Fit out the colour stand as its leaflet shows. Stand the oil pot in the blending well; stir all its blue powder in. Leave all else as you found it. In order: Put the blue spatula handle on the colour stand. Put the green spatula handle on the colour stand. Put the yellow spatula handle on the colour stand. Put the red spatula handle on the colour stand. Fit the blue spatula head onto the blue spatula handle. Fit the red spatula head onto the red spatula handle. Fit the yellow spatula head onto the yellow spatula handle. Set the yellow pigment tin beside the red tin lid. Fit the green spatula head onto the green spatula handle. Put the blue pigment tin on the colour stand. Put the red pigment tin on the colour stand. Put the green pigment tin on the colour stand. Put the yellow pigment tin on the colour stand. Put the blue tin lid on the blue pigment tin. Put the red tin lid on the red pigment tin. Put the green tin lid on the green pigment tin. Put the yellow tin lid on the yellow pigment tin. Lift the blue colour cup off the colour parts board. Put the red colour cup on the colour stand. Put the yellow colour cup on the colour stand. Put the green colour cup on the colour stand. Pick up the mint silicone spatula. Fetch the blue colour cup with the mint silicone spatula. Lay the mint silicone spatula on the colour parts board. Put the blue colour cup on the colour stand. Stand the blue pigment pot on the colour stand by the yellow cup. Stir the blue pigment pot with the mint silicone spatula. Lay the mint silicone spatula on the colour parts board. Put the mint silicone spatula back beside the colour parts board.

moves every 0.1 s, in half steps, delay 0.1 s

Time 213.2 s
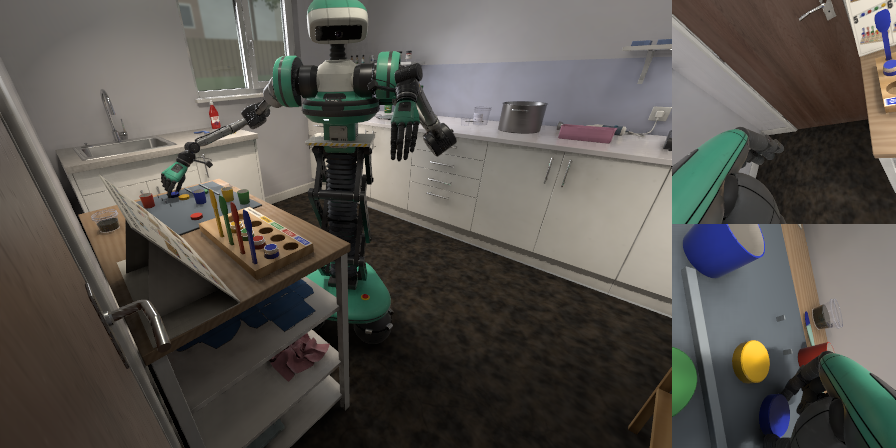C528 R315622562456590507483500402022t514520624i515571625m507544570r490540562l479540556e397552634 L542558470500600500523500597096t515512623i521394624m504394625r487393622l472396602e595565536

R502492500m500500497r500500497l500500498
R504472498502498500500m500500497r500500497l500500498
R513448489500496500500t502517496i502483496m500500497l500500498
R528428476500492500500t501511498i501489498m500500497r500501497l500501498
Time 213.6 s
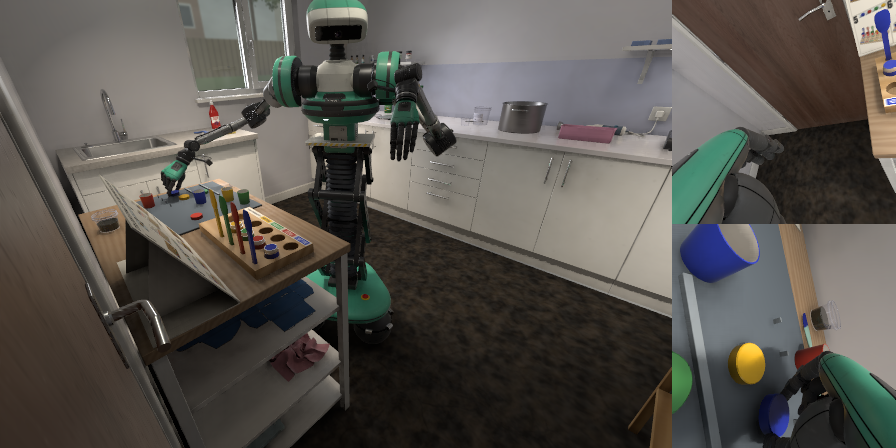C528 R316617561456590507484500401022t515520624i515571625m507544566r490540559l479540554e398550636 L542558470500600500523500597096t515512623i521394624m504394625r487393622l472396602e595565536

R550426461500492500500t501509499i501491499m500500497l500501498
R567434446500490500500t501511498i501489498
R578448435500490500500t501513498i501486497m500501498r499501499l500501499e501490508
R581460428500490500500t501516497i502484496l500501499
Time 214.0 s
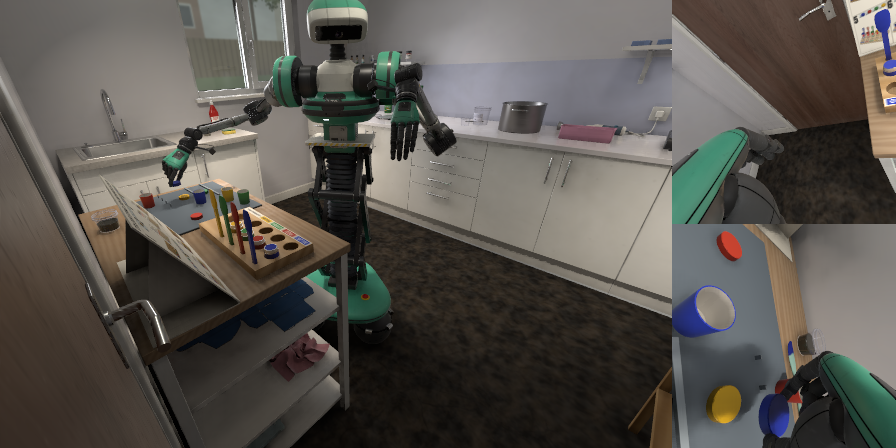C528 R328603551455589504490500400023t515520624i515572625m507544563r490541557l479541552e399548639 L542558470500600500523500597096t515512623i521394624m504394625r487393622l472396602e595565536

R583468428502490498500t501514497i502486497r499501499
R585476428500490498500t501509498i502491498r500502499
R587480426500490500500
R589486426500490500500
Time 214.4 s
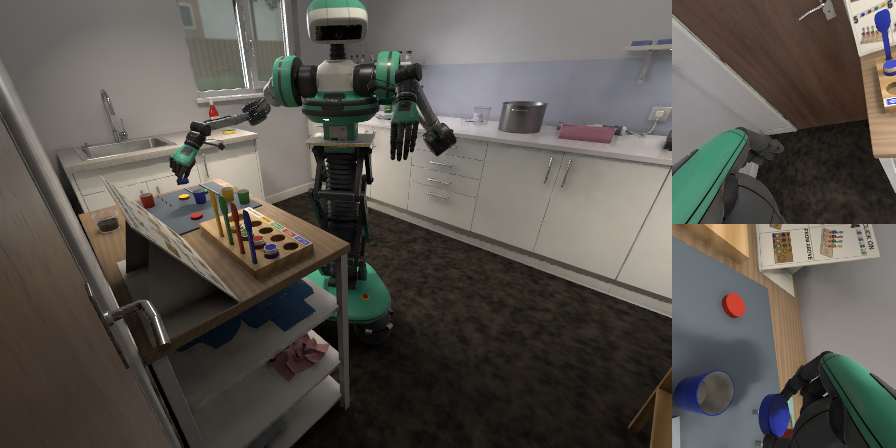C528 R345598536455590501497500400024t515519624i516571625m507545563r490543556l478542551e397549637 L542558470500600500523500597096t515512623i521394624m504394625r487393622l472396602e595565536

R589488426500488500500t501510499
R587492426500488498500
R587494426500490498500
R587496426500490500500
